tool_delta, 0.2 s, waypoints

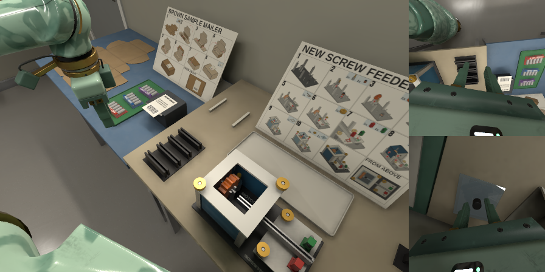R 624 501 191, 0 100 0, -100 0 4, 34. L -226 320 332, 0 100 -1, -45 0 89, 35. Base. Camera 1382, 0 76 65, 100 0 0

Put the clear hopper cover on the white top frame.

R501501509500500500500 L500500500 B500500500
